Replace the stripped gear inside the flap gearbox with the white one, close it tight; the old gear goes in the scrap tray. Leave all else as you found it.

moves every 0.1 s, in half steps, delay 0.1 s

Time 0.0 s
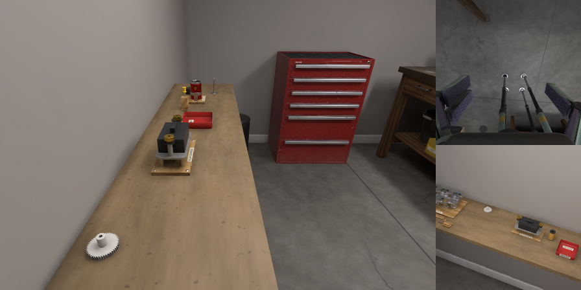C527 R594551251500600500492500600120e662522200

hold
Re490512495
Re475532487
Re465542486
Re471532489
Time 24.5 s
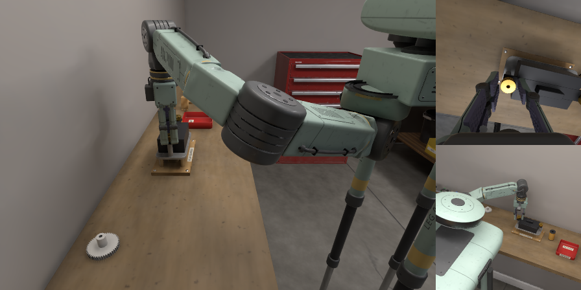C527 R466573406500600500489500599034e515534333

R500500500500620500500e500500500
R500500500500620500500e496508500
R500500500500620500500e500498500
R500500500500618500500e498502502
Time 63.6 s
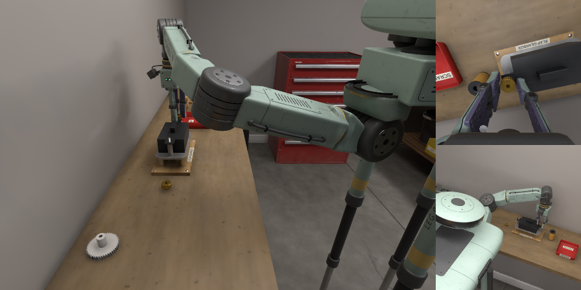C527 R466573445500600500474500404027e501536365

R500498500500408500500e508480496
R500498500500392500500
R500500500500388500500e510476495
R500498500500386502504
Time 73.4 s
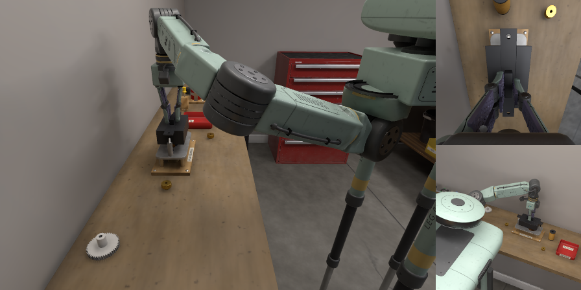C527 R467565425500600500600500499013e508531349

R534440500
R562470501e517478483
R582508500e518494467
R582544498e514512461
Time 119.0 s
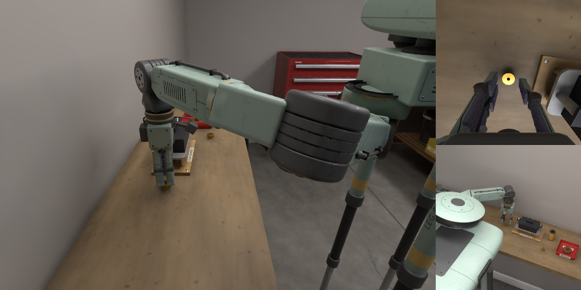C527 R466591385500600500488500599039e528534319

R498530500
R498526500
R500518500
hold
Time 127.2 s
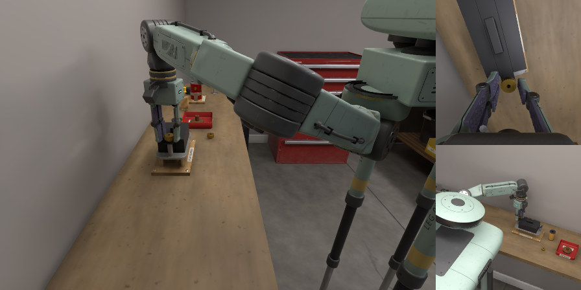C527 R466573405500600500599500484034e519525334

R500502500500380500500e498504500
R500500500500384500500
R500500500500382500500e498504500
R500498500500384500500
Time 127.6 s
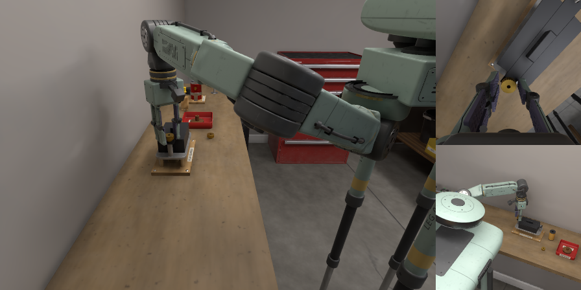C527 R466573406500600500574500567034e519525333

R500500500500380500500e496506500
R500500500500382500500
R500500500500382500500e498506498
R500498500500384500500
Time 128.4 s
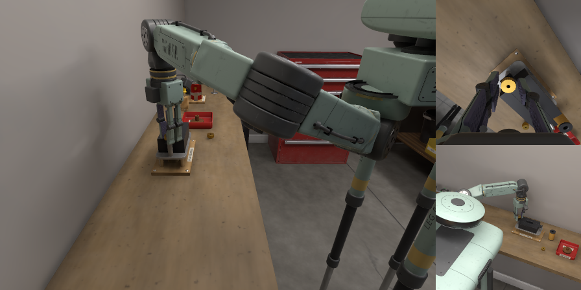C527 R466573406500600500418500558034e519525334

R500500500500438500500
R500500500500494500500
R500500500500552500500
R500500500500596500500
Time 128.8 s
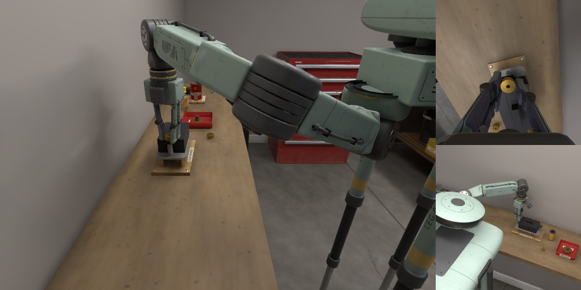C527 R466573406500600499405500531025e519526334

R500500500500614500500e486534497
R500500500500616500500
R500500500500620500500e490524501
R500500500500616498504e502498500
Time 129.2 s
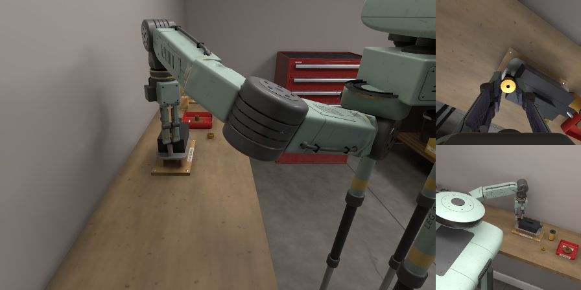C527 R466573406500600500470500596024e515535333

R500500500500618500500e500500500
R500500500500618500500e500500500
R500500498500618500500e500500500
R500500498500616500500e498510498
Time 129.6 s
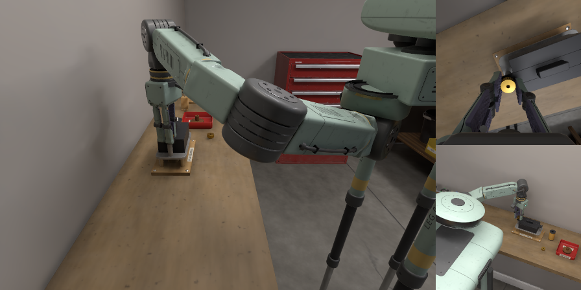C527 R466573406500600500546500589024e515534333

R500500498500616500500e502496500
R500500498500618500500e500500500
R500500498500616500500e498504500
R500500498500616500500e502494500
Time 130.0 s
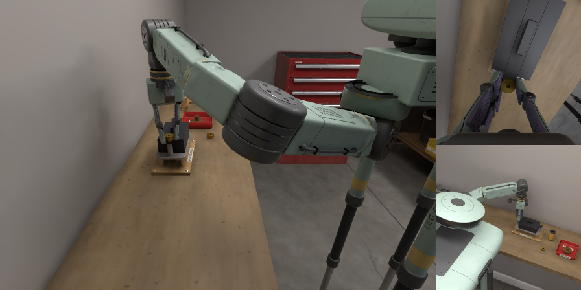C527 R467573406500600500598500521024e515535333

R500500498500618500500e500500500
R498500498500616500500e502494500
R498500498500618500500e500500500
R498500498500618500500e500500500
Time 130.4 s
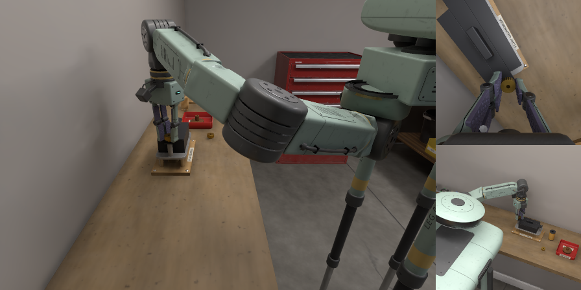C527 R467573406500600500578500437024e515534333

R498500500500616500500e502496500
R498500500500618500500e498506500
R498500500500618500500e502496500
R498500500500618500500e500500500
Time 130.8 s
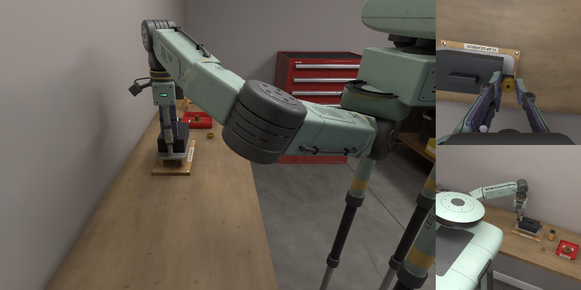C527 R467573406500600500501500400024e515535333

R498500500500616500500e494520498
R498500500500610500500
R498500500500568500500e494516500
hold
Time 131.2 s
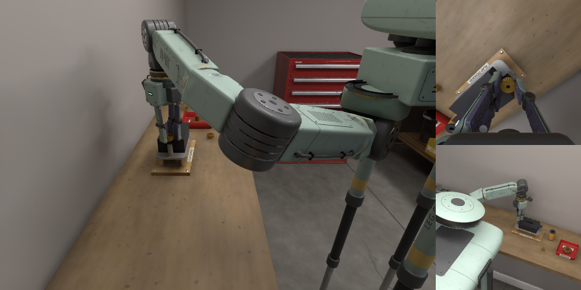C527 R467573405500600500428500431024e514538333

hold
hold
R500500500500450500510
R500500500500400500500e510476497
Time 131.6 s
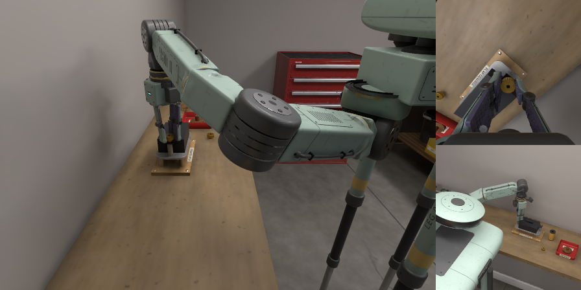C527 R467573405500600500428500430024e514538333

R500500500500382500500e514464499
R500500502500384500500
R500500502500382500500e514466501
R500500500500384500500
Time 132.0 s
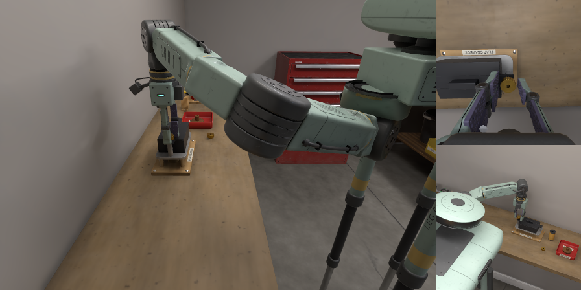C527 R467573406500600500508500400034e516532333

R500498500500384500500e516464501
R500500500500384500500e510478501
R500500500500384500500e504492500
R500500500500382500500e500502498
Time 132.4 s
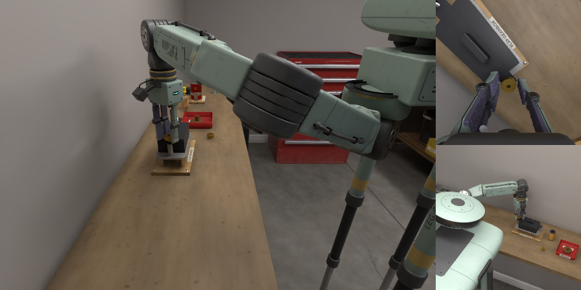C527 R467573406500600500582500443034e519526334

R500500500500380500500e500500500
R500500500500382500500e498504500
R500500498500382500500
R500500500500382500500e498502500
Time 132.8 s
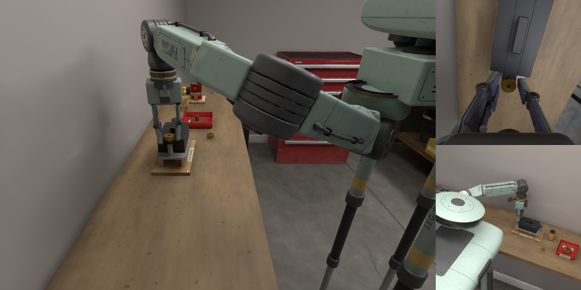C527 R466573406500600500592500540034e519525333

R500500500500382500500e498504500
R500500500500382500500e498506500
R500500500500382500500
R500500500500380500500e502494502
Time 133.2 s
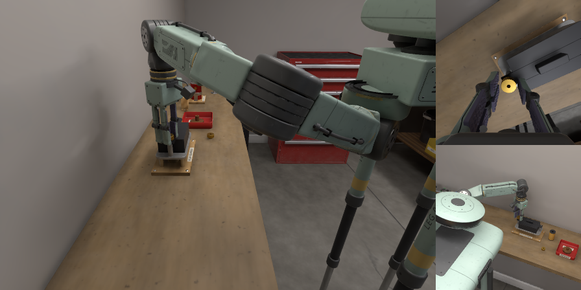C527 R467573406500600500538500592034e519526333

R500500500500380500500e498502500
R500500500500382500500
R500500500500382500500e500500500
R500500500500380500500e498504500
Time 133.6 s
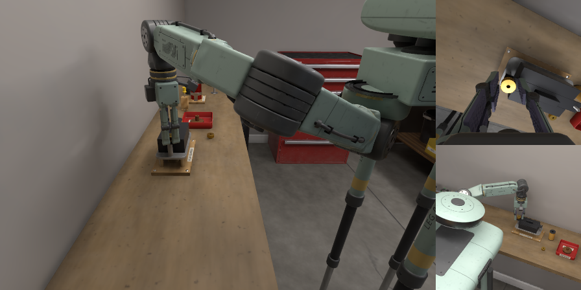C527 R466573406500600499451500587034e519525334

R500500500500384500500e498506498
R500500500500392500483
R500500500500436500500
R500500500500494500500
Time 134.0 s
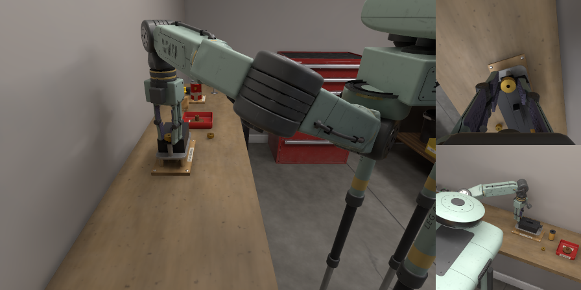C527 R467573406500600500403500525033e519525334

R500500500502552500500
R500500500500596500500e488530497
R500500500500614500500
R500500500500616500500e486534499
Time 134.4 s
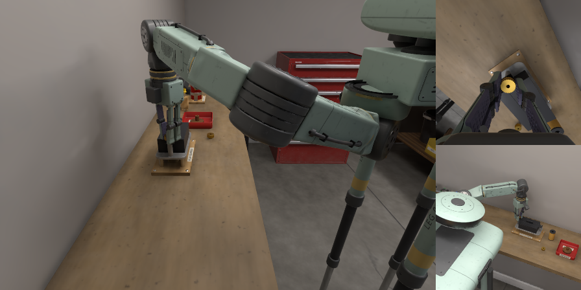C527 R466573406500600500425500566024e518528333

R500500500500616500500
R500500500500616500504e492518500
R500500500500616500500e504494498
R500500498500618500500
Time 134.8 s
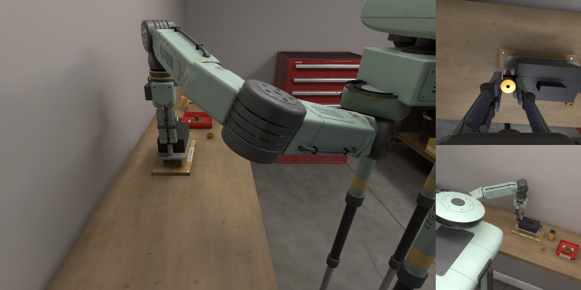C527 R466573406500600500503500600024e515535333

R500500498500616500500e502500498
R500500498500616500500e504494498
R500500498500616500500e498506500
R500500498500616500500e500500500
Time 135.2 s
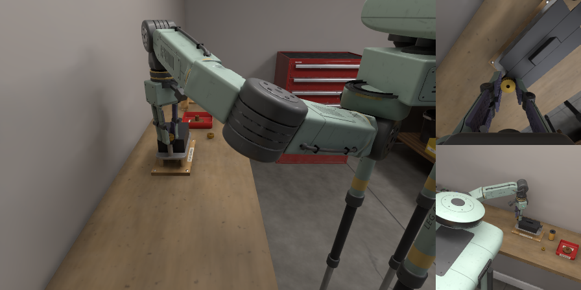C527 R467573406500600500579500561024e515534333

R500500498500618500500e500500500
R500500498500616500500e500498500
R498500498500614500500e502496500
R498500498500614500500e500500500
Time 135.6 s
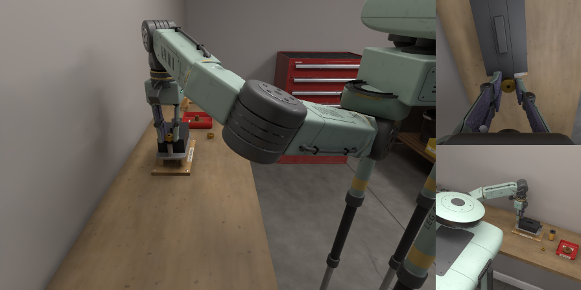C527 R467573406500600500597500477024e515535333

R498500498500618500500e502494500
R498500500500618500500e498500502
R498500500500616500500e502496500
R498500500500618500500e500500500
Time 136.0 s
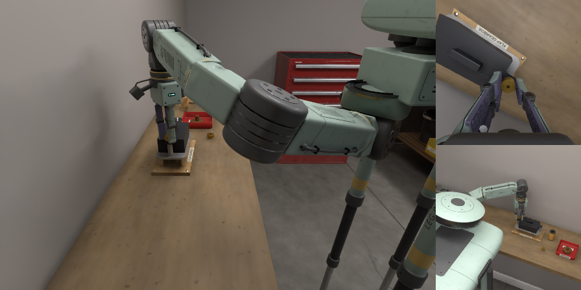C527 R467573406500600500544500410024e515534333

R498500500500618500500e496506502
R498500500500618500500e500500500
R498500500500616500500e500502500
R498500500500610500500
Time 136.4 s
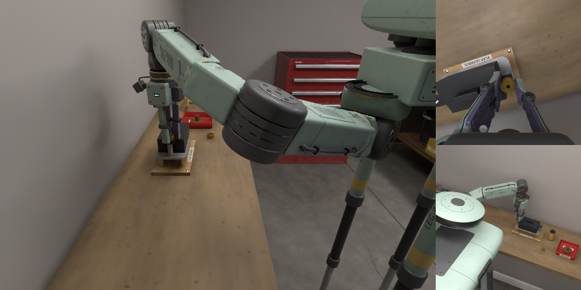C527 R467573405500600500458500409024e515534333

R500500500500568500500e494514500
hold
R500500500500504500500
hold
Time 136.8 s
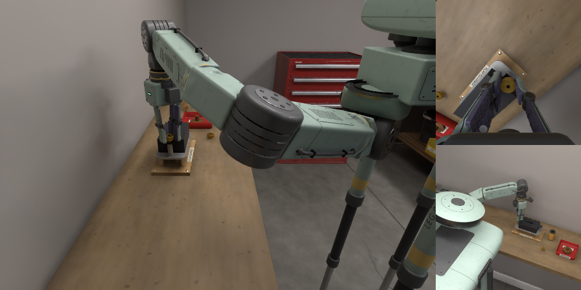C527 R467573405500600500425500434024e514537333

hold
R500500500500450500510
R500500500500400500500e512474497
R500500500500384500500
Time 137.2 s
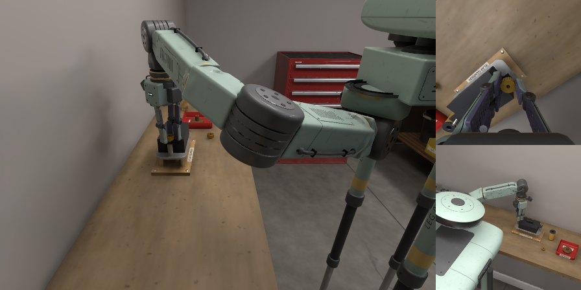C527 R467573406500600500454500411029e515534333

R500498500500384500500e514466501
R500500502500380500500
R500500500500382500500e516462503
R500500500500382500500e512472501
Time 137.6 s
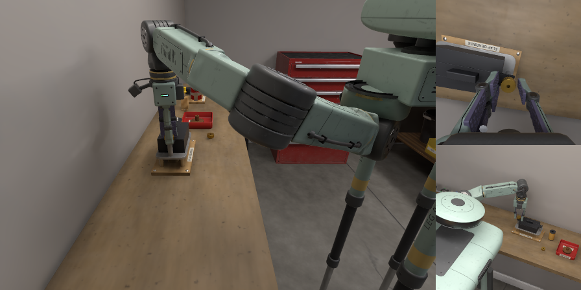C527 R467573406500600500530500405034e517529333

R500498500500384500500e504492500
R500500500500384500500e500502500
R500500500500384500500e500502500
R500500500500382500500e500500500
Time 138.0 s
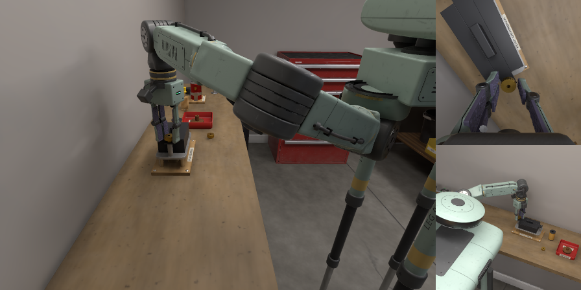C527 R467573406500600500593500463034e519526333

R500500500500382500500e498500500
R500500500500380500500e498502500
R500500500500380500500e498502500
R500500500500382500500e498504500
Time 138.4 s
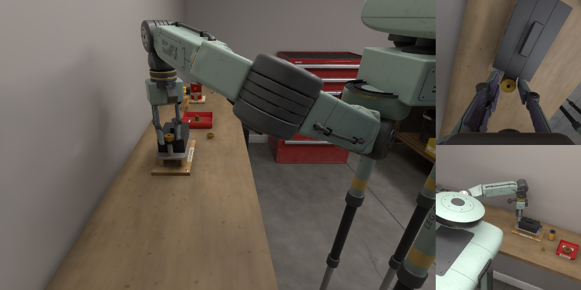C527 R467573406500600500587500550034e519526333

R500500500500384500500e500502500
R500500500500382500500
R500500500500382500500e500498500
R500500500500382500500
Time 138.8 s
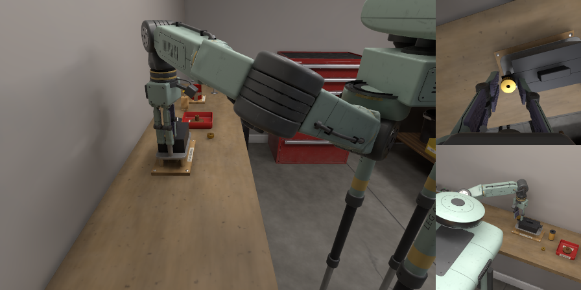C527 R466573406500600500516500599034e519525333

R500502500500382500500e498504500
R500500498500382500500
R500500500502382500500e498506498
R500498500500382500500
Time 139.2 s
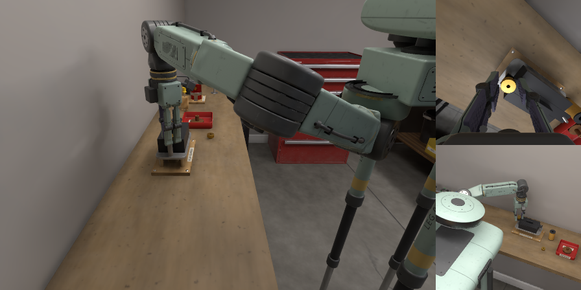C527 R466573405500600500433500574034e519525334

R500500500500392500483e496508500
R500500500500436500500
R500502500500492500500
R500500500500552500500
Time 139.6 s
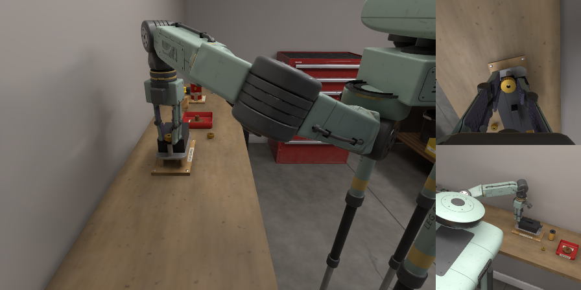C527 R467573406500600500403500524027e519526333

R500500500500596500500
R500500500500616500500e486534499
R500500500500620500500
R502500500500616500500e494516500
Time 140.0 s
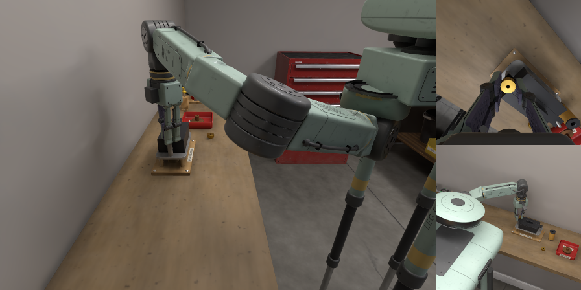C527 R466573406500600500441500581024e516532333

R502500500500616500504e500498500
R502500500500614500500e498504500
R500500498500618500500e502496500
R500500498500618500500e500500500
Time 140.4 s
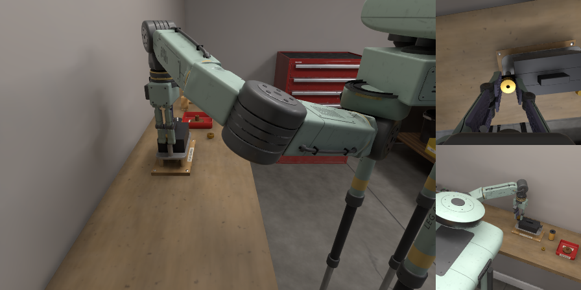C527 R466573406500600500536500593024e515534333

R500500498500616500500e498504500
R500500498500614500500e502496500
R500500498500620500500e500500500
R500500498500618500500e500498500
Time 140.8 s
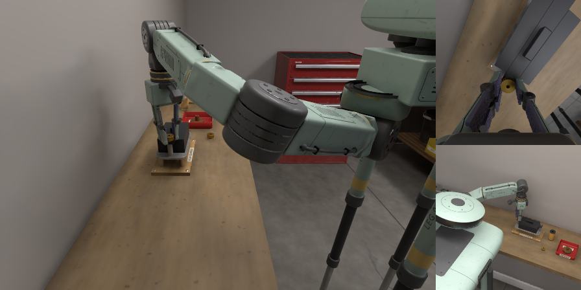C527 R467573406500600500591500542024e515534333

R500500498500618500500e500498500
R498500498500618500500e502496500
R498500498500614500500e502496500
R498500498500616500500e498506500
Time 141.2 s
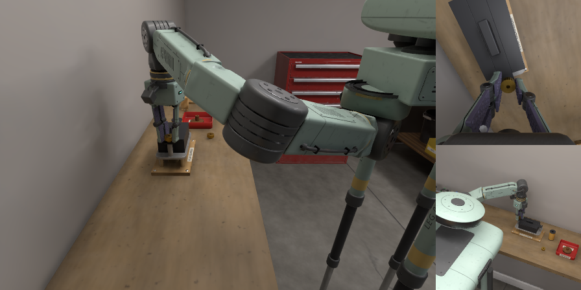C527 R467573406500600500590500456024e515534333

R498500498500618500500e500500500
R498500500500616500500e500500500
R498500500500616502500e498504500
R498500500500616502500e502496500
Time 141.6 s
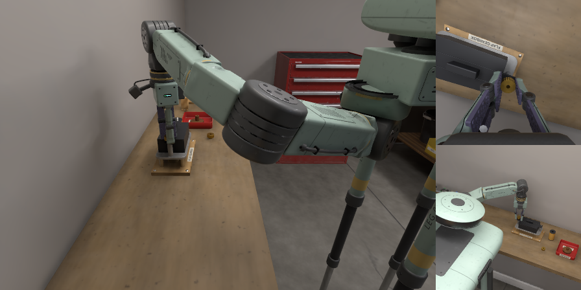C527 R467573406500600500523500403024e515535333

R498500500500616500500e500502500
R498500500500618500500
R498500500500610500500e488528503
R498500500500568500500
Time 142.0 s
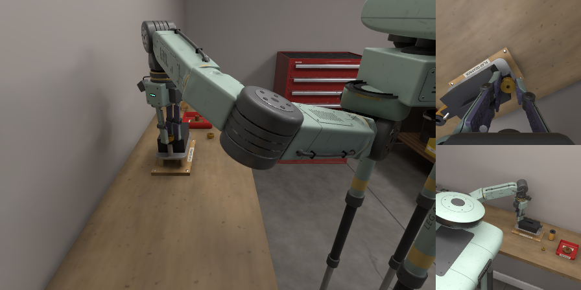C527 R467573405500600500440500420024e514537333

hold
hold
R500500502500500500500
R500500502500492500510
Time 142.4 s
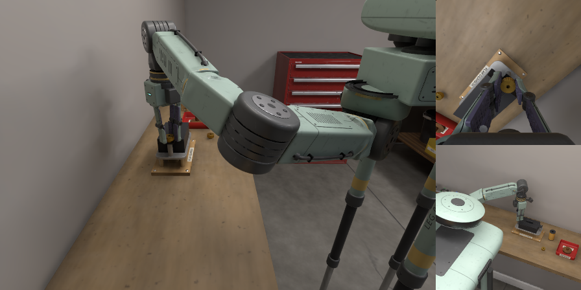C527 R467573405500600500425500434024e513539333

R500500502500452500500e506482500
R500500500500408500500
R500498498500390500500e512472497
R500500500500384500500
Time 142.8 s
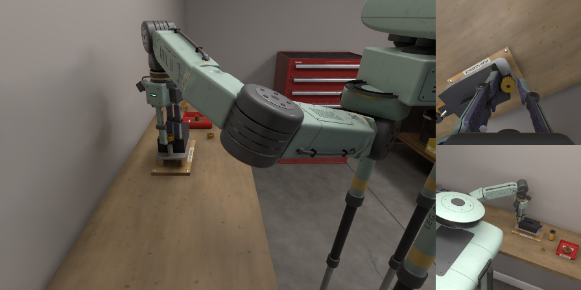C527 R467573406500600500462500407034e514536333

R500500500500384500500e514466499
R500500500500386500500
R500498500500384502500e516464501
R500500500500384500500
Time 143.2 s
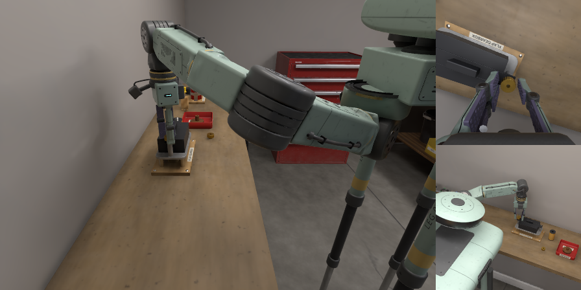C527 R467573406500600500547500412034e517530333

R500500498500386500500e504492500
R500500500500386500500
R500500500500386500500e500502500
R500500500500386500500
